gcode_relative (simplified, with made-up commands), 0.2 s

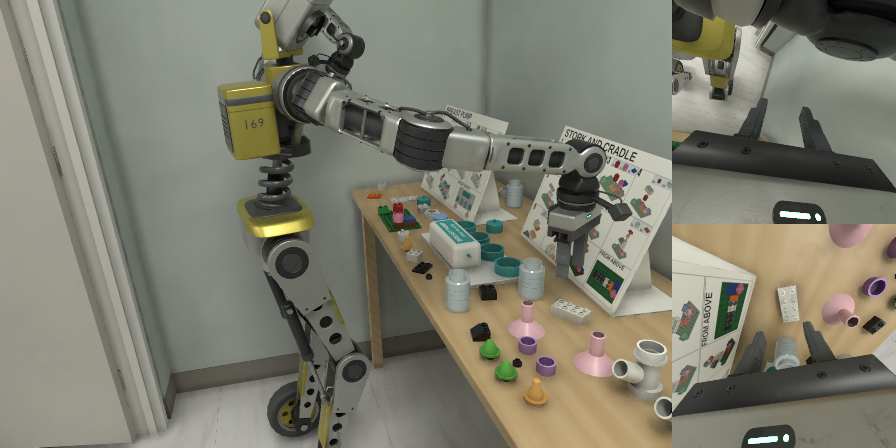R 415 -556 101, 0 1 -100, -93 -37 0, 52. L 157 203 352, -49 38 -78, 9 92 39, 46. Base. Camera -250 -1230 552, 28 89 -36, 94 -33 -9

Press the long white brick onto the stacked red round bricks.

T1 G91 G1 X-3.6 Y-16.8 Z-26.0 A0.1 B0.0 C-3.3 S52.3
